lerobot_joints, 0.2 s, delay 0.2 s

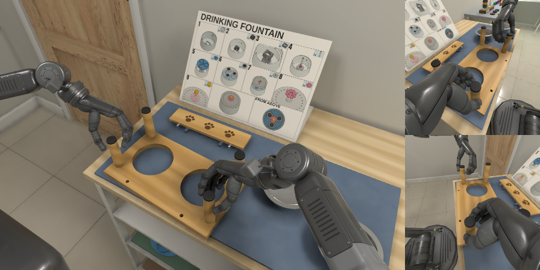R joints 72 60 -71 106 122 -65 -14, 382 -152 103, -50 29 -82, 50 87 0, 38, tips 14 21 124, 21 74 125, 4 74 125, -13 74 122, -27 76 109. L joints 65 63 -63 110 111 -57 2, 404 152 102, -41 -40 -82, -71 70 1, 38, tips 15 -20 124, 21 -73 126, 4 -73 125, -13 -74 122, -28 -75 109. Torso joints 238. Base. Camera 64 -334 681, 59 37 -71, 51 -86 -2
{"right_j1.pos": 72.3, "right_j2.pos": 60.3, "right_j3.pos": -71.5, "right_j4.pos": 105.7, "right_j5.pos": 121.6, "right_j6.pos": -64.7, "right_j7.pos": -13.8, "right_grip.pos": 40, "right_thumb_x.pos": 14.5, "right_thumb_y.pos": 20.5, "right_thumb_z.pos": 123.8, "right_index_x.pos": 21.0, "right_index_y.pos": 73.8, "right_index_z.pos": 125.3, "right_middle_x.pos": 3.6, "right_middle_y.pos": 73.9, "right_middle_z.pos": 125.1, "right_ring_x.pos": -12.6, "right_ring_y.pos": 74.0, "right_ring_z.pos": 121.9, "right_little_x.pos": -27.2, "right_little_y.pos": 75.8, "right_little_z.pos": 109.4, "left_j1.pos": 65.0, "left_j2.pos": 62.9, "left_j3.pos": -63.2, "left_j4.pos": 110.1, "left_j5.pos": 110.9, "left_j6.pos": -57.2, "left_j7.pos": 2.1, "left_grip.pos": 40, "left_thumb_x.pos": 14.8, "left_thumb_y.pos": -20.1, "left_thumb_z.pos": 124.0, "left_index_x.pos": 20.9, "left_index_y.pos": -73.4, "left_index_z.pos": 125.6, "left_middle_x.pos": 3.9, "left_middle_y.pos": -73.2, "left_middle_z.pos": 124.8, "left_ring_x.pos": -12.7, "left_ring_y.pos": -73.8, "left_ring_z.pos": 122.0, "left_little_x.pos": -27.8, "left_little_y.pos": -75.4, "left_little_z.pos": 109.4, "t1.pos": 238.0, "forward.pos": 0.0, "left.pos": 0.0, "turn_left.pos": 0.0}

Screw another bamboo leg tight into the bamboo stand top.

{"right_j1.pos": 74.1, "right_j2.pos": 50.7, "right_j3.pos": -71.0, "right_j4.pos": 95.2, "right_j5.pos": 124.8, "right_j6.pos": -80.5, "right_j7.pos": -27.1, "right_grip.pos": 40, "right_thumb_x.pos": 13.9, "right_thumb_y.pos": 20.0, "right_thumb_z.pos": 123.8, "right_index_x.pos": 21.7, "right_index_y.pos": 74.2, "right_index_z.pos": 125.6, "right_middle_x.pos": 3.6, "right_middle_y.pos": 74.6, "right_middle_z.pos": 125.0, "right_ring_x.pos": -12.7, "right_ring_y.pos": 74.1, "right_ring_z.pos": 121.8, "right_little_x.pos": -27.9, "right_little_y.pos": 75.2, "right_little_z.pos": 109.2, "left_j1.pos": 65.0, "left_j2.pos": 62.9, "left_j3.pos": -63.2, "left_j4.pos": 110.1, "left_j5.pos": 110.9, "left_j6.pos": -57.2, "left_j7.pos": 2.1, "left_grip.pos": 39, "left_thumb_x.pos": 15.0, "left_thumb_y.pos": -20.8, "left_thumb_z.pos": 124.0, "left_index_x.pos": 20.9, "left_index_y.pos": -73.1, "left_index_z.pos": 125.6, "left_middle_x.pos": 3.9, "left_middle_y.pos": -72.8, "left_middle_z.pos": 124.8, "left_ring_x.pos": -12.7, "left_ring_y.pos": -73.6, "left_ring_z.pos": 121.9, "left_little_x.pos": -27.7, "left_little_y.pos": -75.6, "left_little_z.pos": 109.4, "t1.pos": 238.1, "forward.pos": 0.0, "left.pos": 0.0, "turn_left.pos": 0.0}
